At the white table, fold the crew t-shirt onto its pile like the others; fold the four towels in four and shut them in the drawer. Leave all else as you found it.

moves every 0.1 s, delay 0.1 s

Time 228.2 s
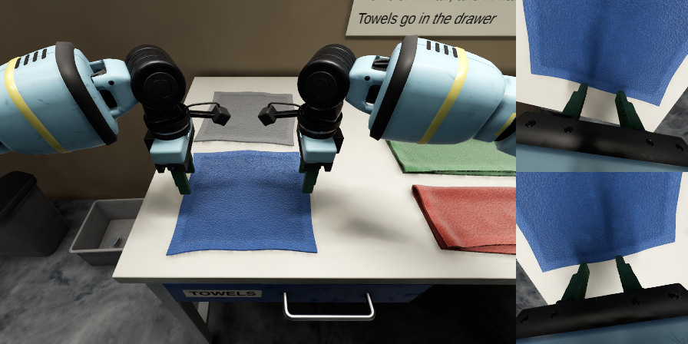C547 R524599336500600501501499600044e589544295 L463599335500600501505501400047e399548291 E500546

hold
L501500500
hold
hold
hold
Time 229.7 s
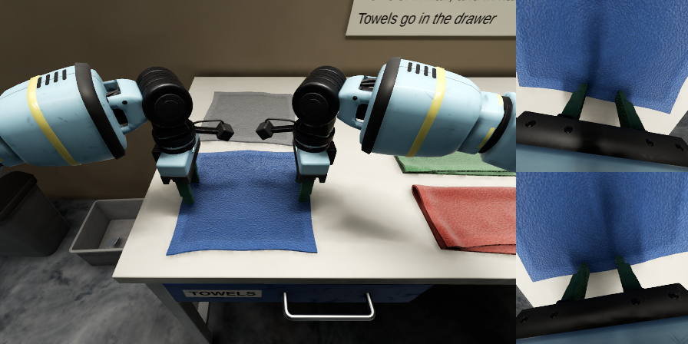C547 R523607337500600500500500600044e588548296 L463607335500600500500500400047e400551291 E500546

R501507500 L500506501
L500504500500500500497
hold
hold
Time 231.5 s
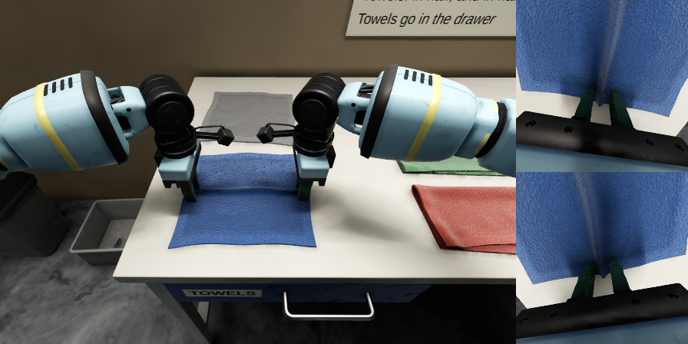C547 R524609338500600500499500600025e588549296 L463609336500600501500501400025e400553291 E500546

R500504500499500500493 L499504500499500500493
hold
hold
hold
R501504499500500499493 L499504500500500500493
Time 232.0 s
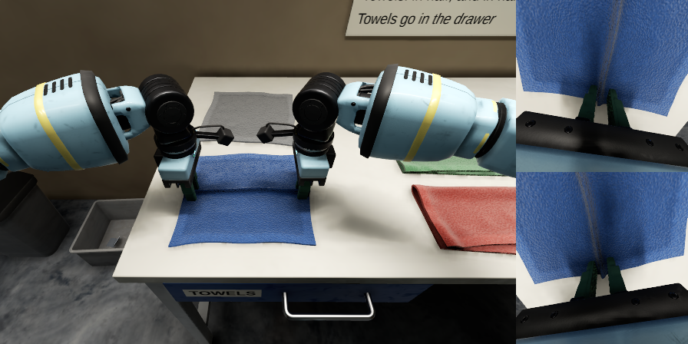C547 R523609338499600500499500600018e588549296 L463609336500600500500500400018e400553291 E500546

hold
hold
hold
R501504500499501500496 L499504499499500500495
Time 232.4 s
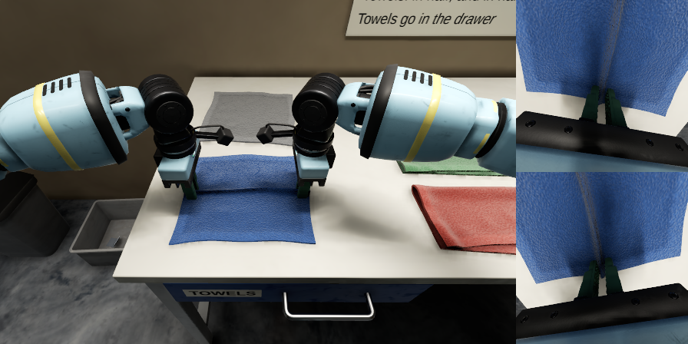C547 R524609337500600501499499600012e588549296 L463609336500600501500501400012e400553291 E500546

hold
hold
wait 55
R501497501500500500500 L500497500500500501500
R501490501501500500500 L500490501501500501500
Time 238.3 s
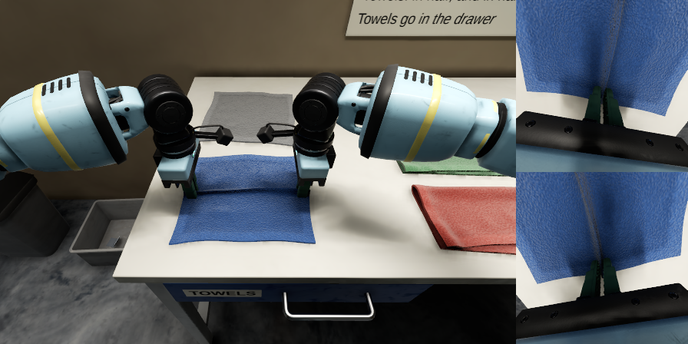C547 R524609337500600500500500600007e588549296 L463609336501600500500500400006e400553291 E500546

R501483502502500500495 L500482503502500500500
R500477502502500500500 L499477503502500500500
R500474503503500499500 L499475503502500500500
R500474503503500499500e500483499 L500474504503500500500e500484500
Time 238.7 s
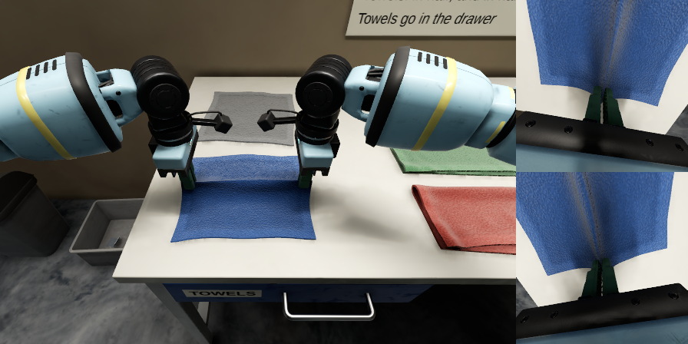C547 R524601338499600503500497600004e589546296 L463601337500600503500503400006e400550291 E500546

R500475504503500500500 L500474505503500500500
R500476504502500500500 L500476505503500500500
R501479505503500500500 L500479505503500500500
R500479506504500500500 L500479507503500501500
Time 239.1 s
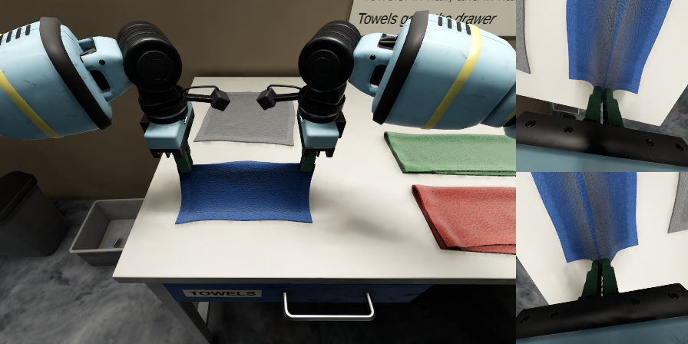C547 R524590340500600507500493600004e588540295 L463590339501600508500508400006e400544291 E500546

R500479506504500500500 L500479508504500501500
R500479507504500500500 L500479509504500500500
R500481508504500500500 L499481509504500500500
R500483508504499500500 L499483508504500500500
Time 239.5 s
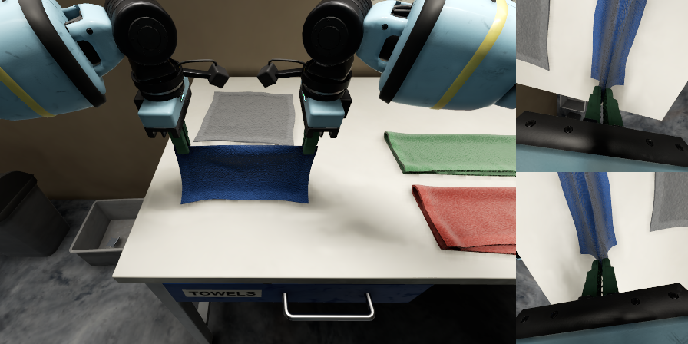C547 R524581342500599513500487599004e588536295 L463581342500599513500513401006e401540291 E500546

R500486507504500500500e499488498 L500486507503500500500
R500489505503500500500e498490499 L500490505502500500500
L500494502
L500498501501500500500
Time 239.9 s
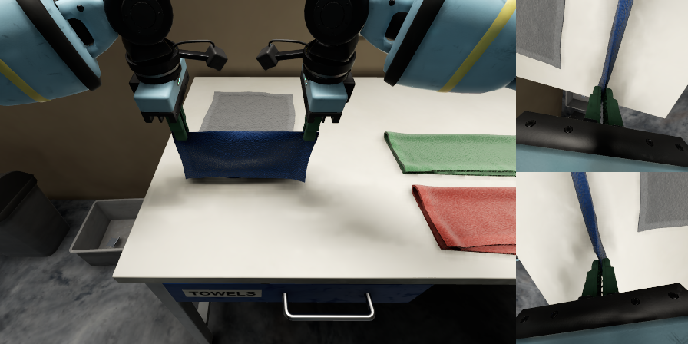C547 R524576345499599517500483599004e587532294 L463576345500599517500517401006e402537291 E500546

R501500500
hold
hold
hold
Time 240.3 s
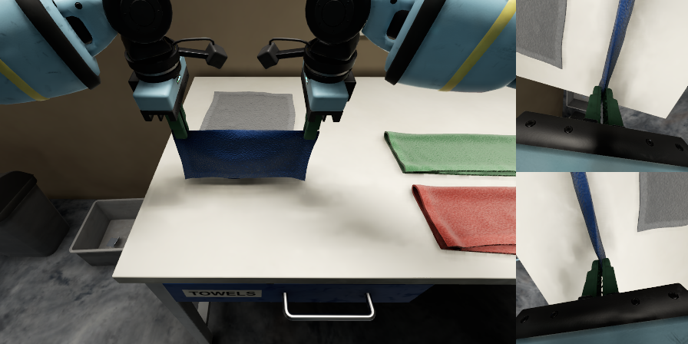C547 R524575345499599517500483599004e588532294 L463575345500598517500517402006e402537291 E500546

hold
R500502498501500499500 L500502498
R500504496502500499500 L500504495501500500500e495498498
R500506494502500500500 L500506493502500500500
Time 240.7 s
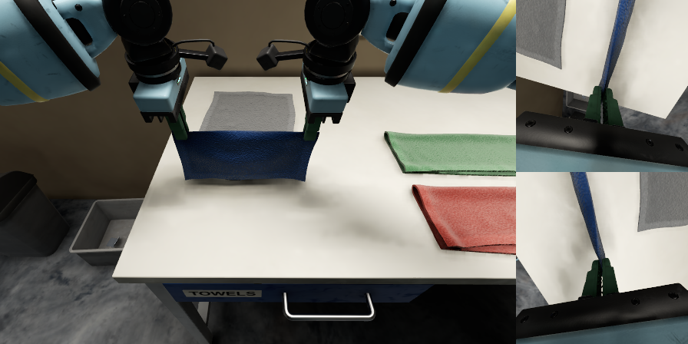C547 R524576344500598518499482598004e588532294 L463576344500598518500518402006e402537291 E500546

R500507492502500500500 L499507492502500500500
R500509491503500500500 L500509491502500500500
R500509491503500500500 L500509491503500500500
R501509489503500500500 L499510490503500500500
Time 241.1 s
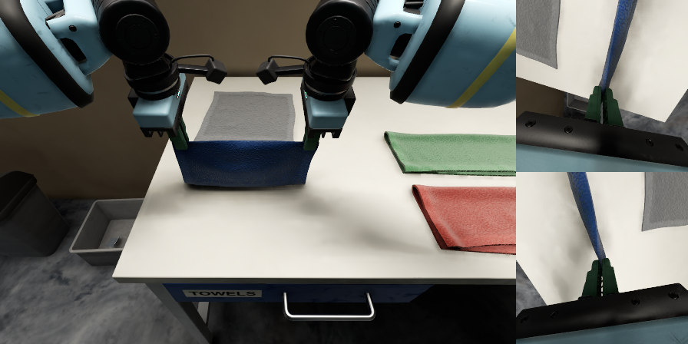C547 R524579341500598521500479598004e590533293 L463579341500598521500521402006e399537289 E500546

R501510488503500500500 L499510488503500500500
R500511487503500500500 L500511487503500500500
R500512487503500500500 L500512486503500500500
R501513484503500500500 L500513484503500500500
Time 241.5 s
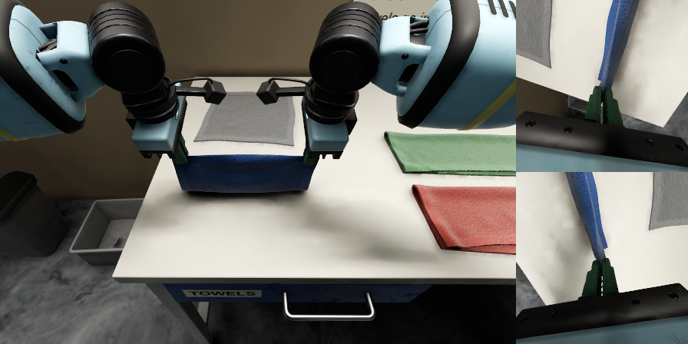C547 R524584335500597526500474597004e594535292 L463584335500597526500526403006e395540288 E500546

R501513482503500500500 L500513483503500500500
R500514481504500500500 L500514481503500500500
R500514481504500500500 L499514481503500500500
R500514482503500500500 L499514482504500500500
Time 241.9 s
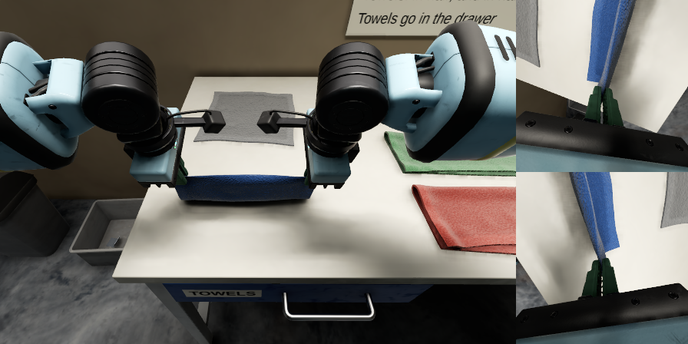C547 R524590328500595531500469595004e597537291 L463590328500595531500531405006e391543286 E500546

R501513483503500500500e504502498 L500514483504500500500e494503496
R501514484504500500500 L500514483503500500500
R501513484504500500500 L500513483503500500500
R500514484504500500500 L499514484503500500500
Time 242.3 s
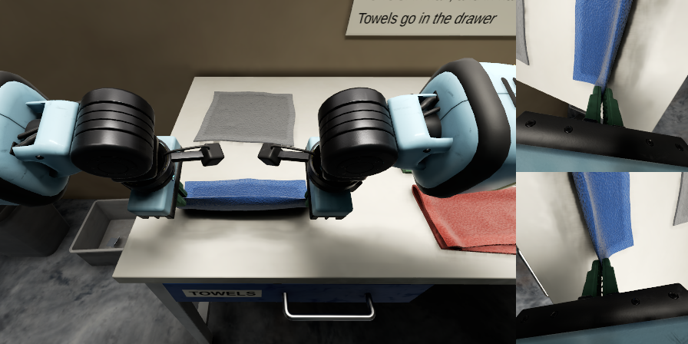C547 R524596320499593536500464593004e600539290 L463596320501593536500536407006e388545284 E500546

R500515484504500499500 L499514484504500500500
R500515484504500499500 L499514484504500501500
R500513485504500500500 L500514485504500501500
R501512486504500500500 L500513486503500500500
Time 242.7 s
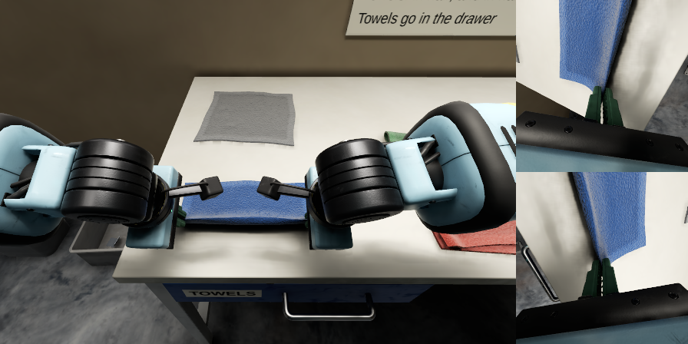C547 R524602314500591541500459591004e600543291 L463602313500591541500541409006e386549283 E500546

R501511488503500500500 L500511488503500500500
R500508490502500500500 L499508490
R500506493502500500500 L500506493502500500500
R500504496 L500503496
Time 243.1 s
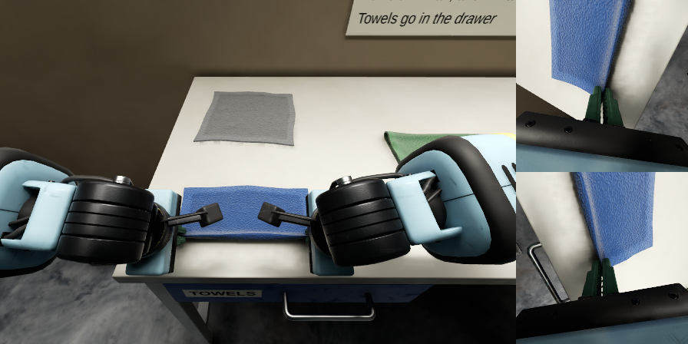C547 R524606309499590545500455590004e600546291 L463606308500589545500545411006e386552282 E500546

hold
L499501500
hold
R501499500500500499510 L499500500500500500506
R501499500500500499508
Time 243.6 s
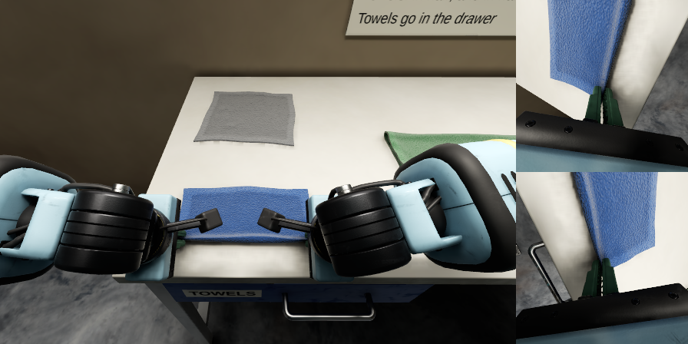C547 R524607308499589545500455589004e599547291 L463607308500589546500546411006e386553282 E500546

R501498500500500500514 L499498499500500500512
R501497499 L499497498
R501496498500500500514 L499496498500500500504
R501493497 L499493497499500500500
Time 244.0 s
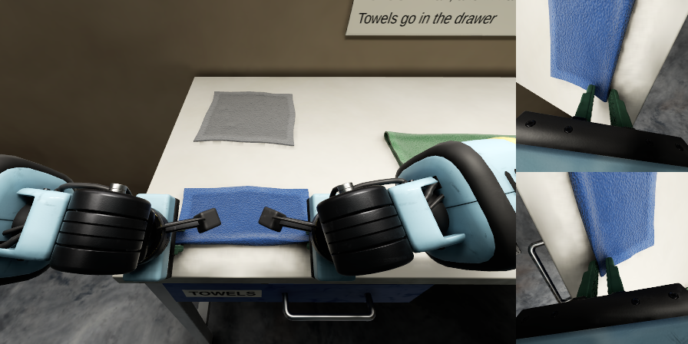C547 R524606308500589545499455589014e600546291 L462606307500589546500546411024e385553282 E500546

R500490496498500500517 L500489497498500500504
R500486495497500500500e500489499 L500486496497500500500
R500484495496500500504e502486498 L500484495496500500503
R500484497495500500500 L500484496495499500500
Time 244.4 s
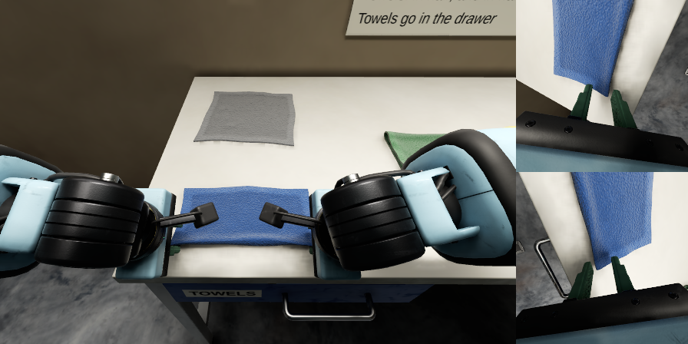C547 R524602306500590543499457590031e600543291 L462602306500590543500543410032e385550282 E500546

R500487499495500500500 L500487499495499501500
R500491504494500500500 L500491504494500501500
R500491511494500500503 L500491511494501500503
R499492521493500500500 L500493521493500500500
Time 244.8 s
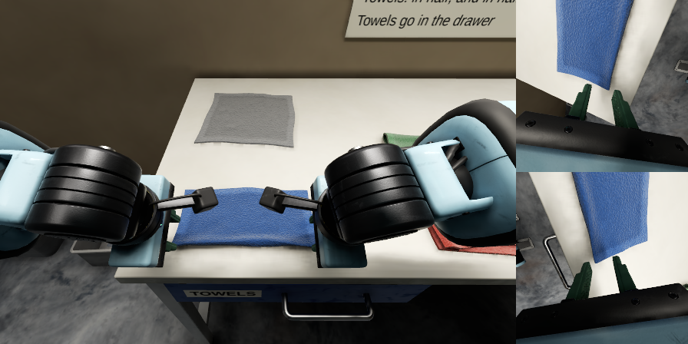C547 R524598306500593536499464593035e601541290 L462598306499593536500536407035e386547282 E500546

R499493530492500500500 L501493530492500500500
R500495538492500500500 L501494539492500500500
R500495543492500500503 L500495544492500500503
R500495547491500500500 L500495547491500500500
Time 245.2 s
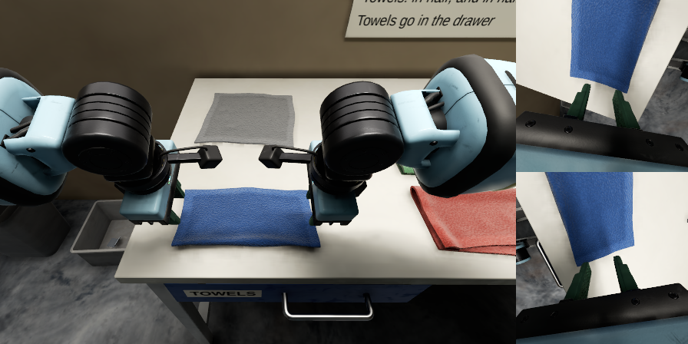C547 R524595318500597525499475597038e600540291 L462595318500597525500525403038e388546284 E500546

R500495549491500500500 L500495549491500500500e524497515
R500496550492500500500e474499511 L500496550492500500500e527495515
R500496548493500500500e469497511 L500496548493500500503
R499494544494500500500e465498511 L500495544494500500500
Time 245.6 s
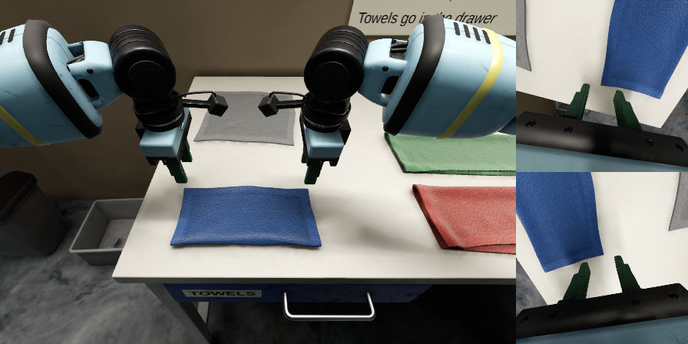C547 R524591339500599511499489599041e590539294 L462591338500599511500511401041e398543290 E500546

R499498539494500500504e465503509 L500497539494499501500
R500499531496501500500e469501507 L500498531495499501500
R501499523497501500500 L500498523497500500500
R500498512 L499498512
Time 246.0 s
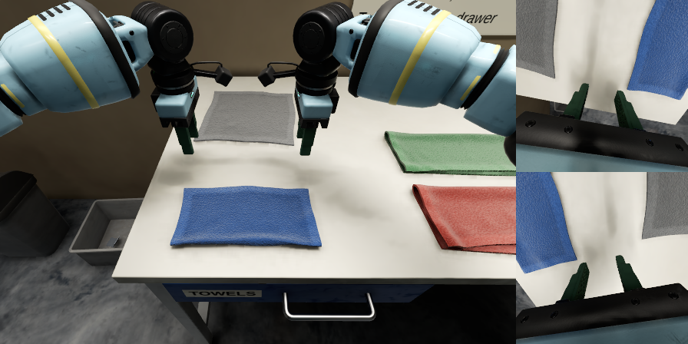C547 R524589355500600501500499600045e576540298 L462589355500600501500501400044e413542295 E500546

hold
L500500501
hold
hold
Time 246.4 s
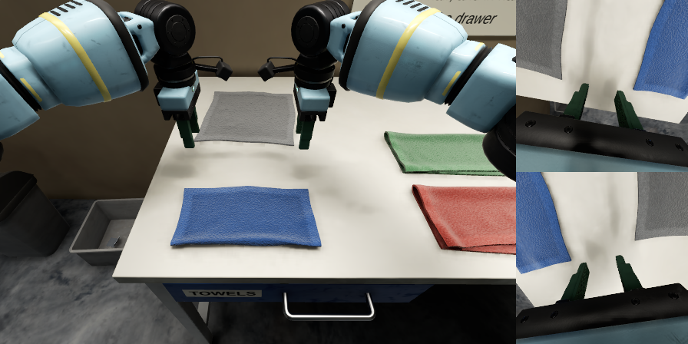C547 R524589358500600500500500600045e572540299 L462589358500600500500500400044e417542297 E500546

hold
B501500500
B510500500
B524501500
B537502500
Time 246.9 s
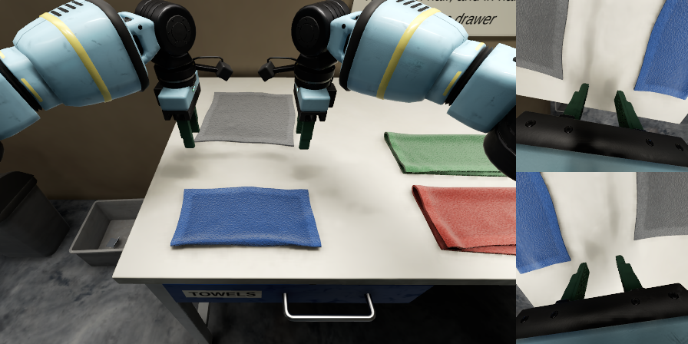C547 R524589359500600501500499600045e572540300 L462589359500600501500501400044e417542298 E500546

B542502499
R500502502 B535501499
B518500500
hold
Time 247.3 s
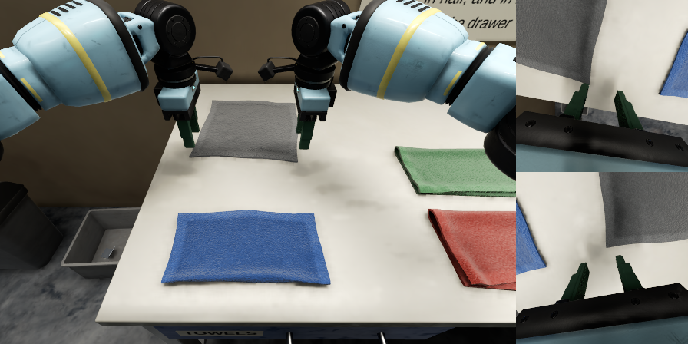C547 R524590358500600500500500600045e572540297 L462590358500600500500500400044e417542295 E500546

B499500500
B500501500
B502501500
B504500500
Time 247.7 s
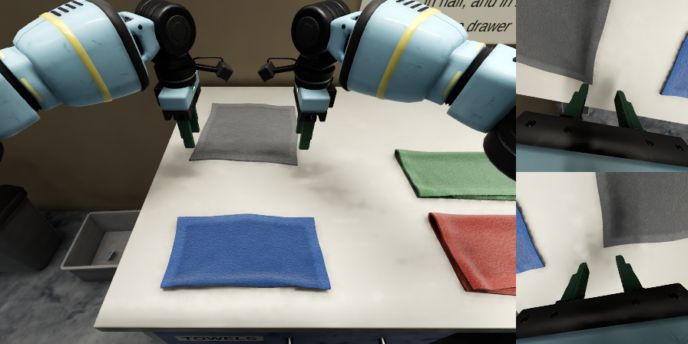C547 R524589359500600500500500600045e572540299 L462589359500600500500500400044e417542297 E500546

B505500500
B506500500
B507500500
B508500500
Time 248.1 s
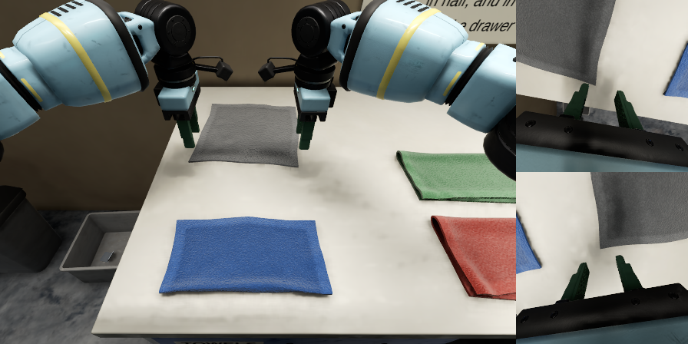C547 R524589359500600500500500600045e572540299 L462589359500600500500500400044e417542297 E500546

B508500500
B508500500
B509501500
B509501500
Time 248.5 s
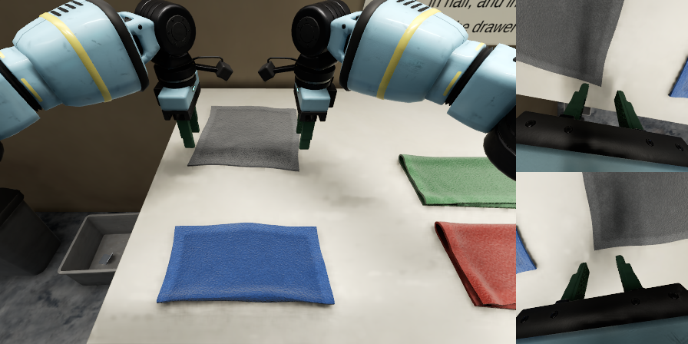C547 R524589359500600500500500600045e572540299 L462589359500600500500500400044e417542297 E500546

B510500500
B510500500
B511501499
B511501499
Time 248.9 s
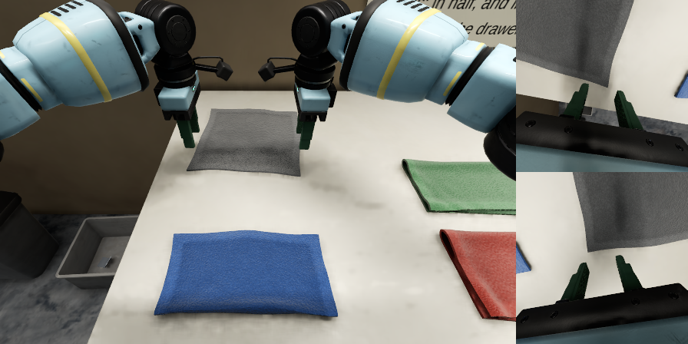C547 R524589358500600500500500600045e572540299 L462589359500600500500500400044e417542297 E500546

B511500500
B510500500
B510500500
B511501500
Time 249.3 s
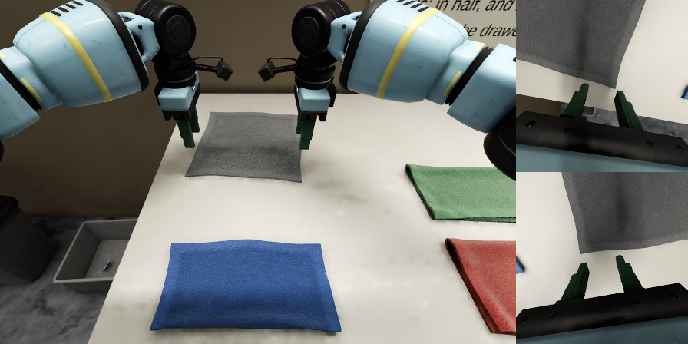C547 R524589358500600500500500600045e572540299 L462589359500600500500500400044e417542297 E500546

B511501500
B510500500
B509500500
B509500500
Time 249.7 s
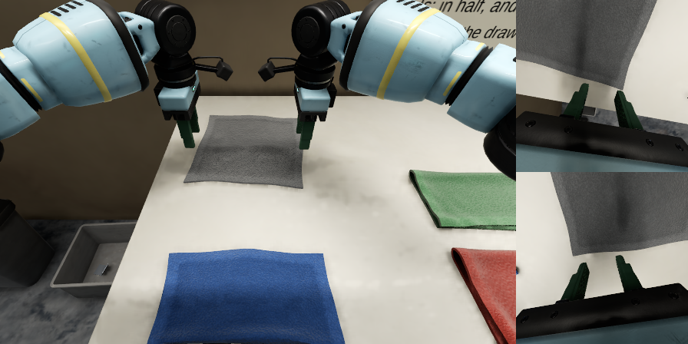C547 R524589358500600500500500600045e572540298 L462589358500600500500500400044e417542296 E500546

B509501500
B508501500
B507500500
B507500500
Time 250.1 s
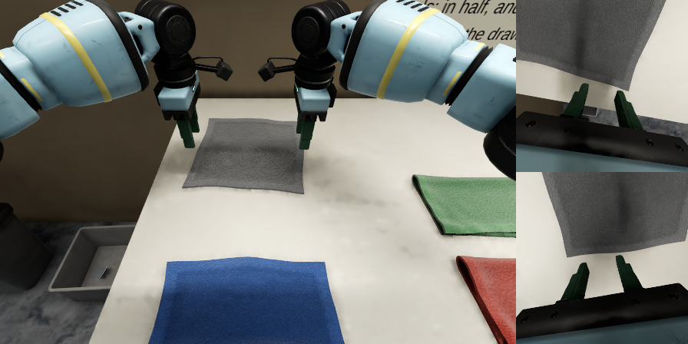C547 R524589358500600500500500600045e572540299 L462589358500600500500500400044e417542296 E500546

B506500500
B505500500
B504500500
B503500500
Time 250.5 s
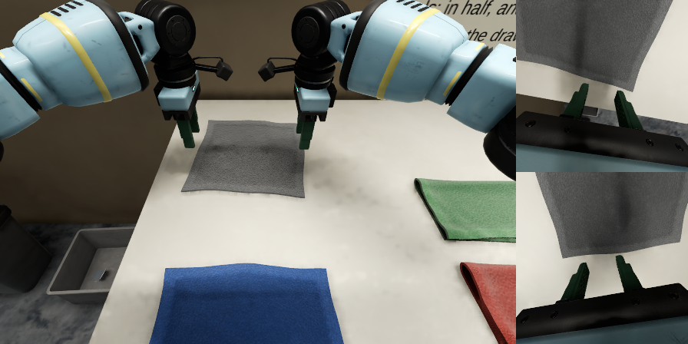C547 R524589358500600500500500600045e572540299 L462589358500600500500500400044e417542296 E500546

B502500500
hold
hold
hold
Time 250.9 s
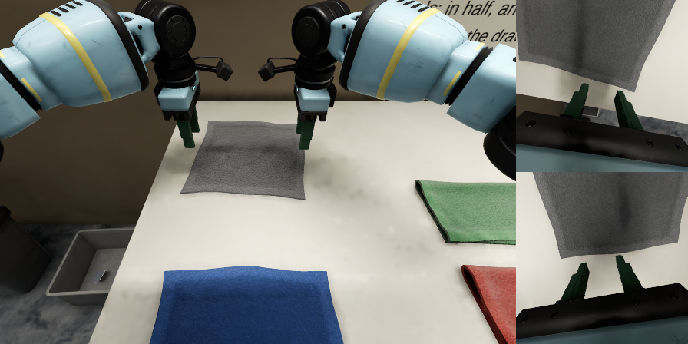C547 R524589358500600500500500600045e572540299 L462589359500600500500500400044e417542297 E500546

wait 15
R500502502 L501502503
R500505504500501500500 L502505505500501500500
R500507506 L502507507
R500508507500502500500 L502508510500502500500
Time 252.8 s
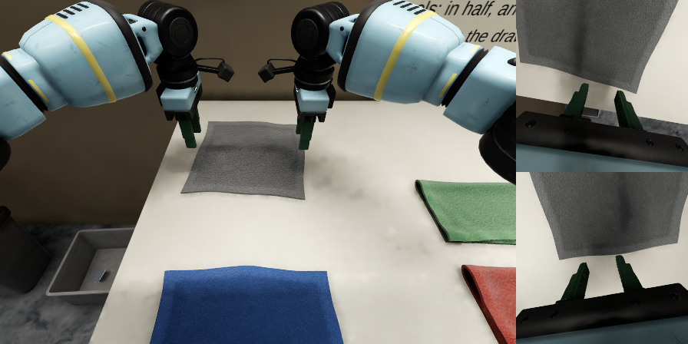C547 R524591360500600500501500600045e571540299 L463591360500600500499500400044e418542297 E500546

R500509507 L503509511
R500510508500502500500 L504510511500502500500
R500510509 L503510512500502500500
R500510509500502500500 L503510512500502500500
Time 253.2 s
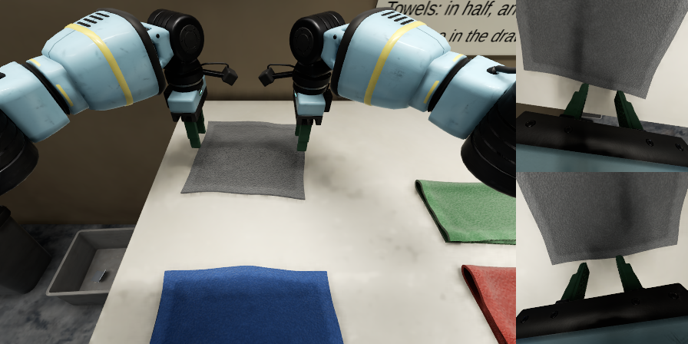C547 R524594363500600500504500600045e568543299 L464595365501600500496500400044e424544298 E500546

R500509508 L503509511
R500508506500502500500 L503508509501501501500
R500506505 L502506507501502501500
R500504504 L501504505
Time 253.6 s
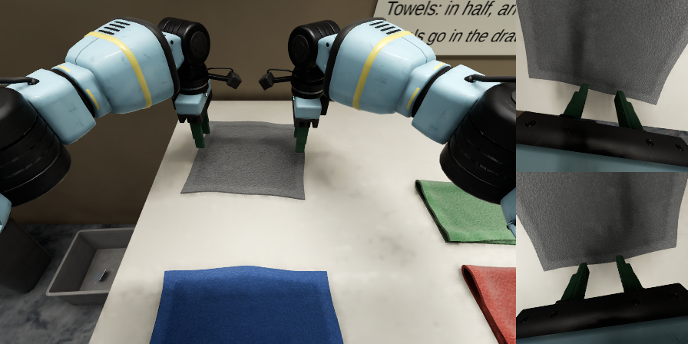C547 R524598366500600500506500600045e563545300 L465598369500600500494500400044e432546299 E500546

R500502502 L501502503
R500501501
hold
L500500500
hold
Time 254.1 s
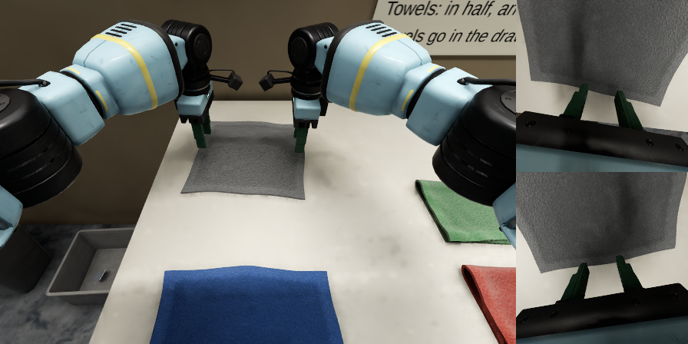C547 R524599367500600500506500600045e561546300 L465599370500600500493500400044e435547299 E500546

R500503500 L500503500
R500506500 L500506500
R501509501 L499509501
R501511501 L499511501
R501512500 L500513500
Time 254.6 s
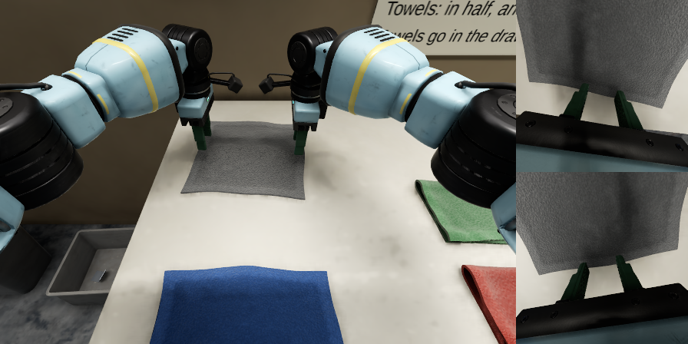C547 R524601367500600500506500600045e561547300 L465601370500600500493500400044e435548299 E500546

R501512500 L499513500
R501512501 L499512500
R500511501 L499511500
R500509500 L499509500
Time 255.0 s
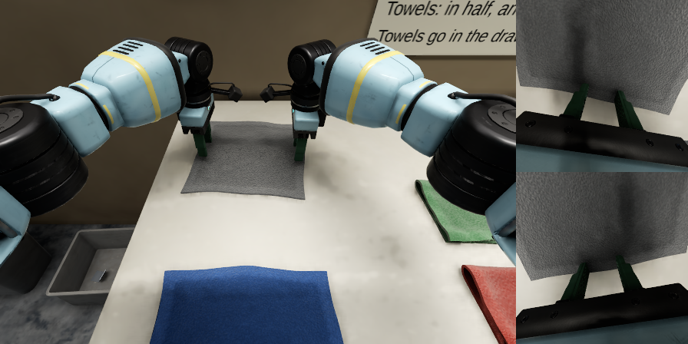C547 R525607367500600500506500600045e561550300 L465607370500600500493500400044e435551299 E500546

R501506500 L499506501
R501504500 L500503500
hold
hold
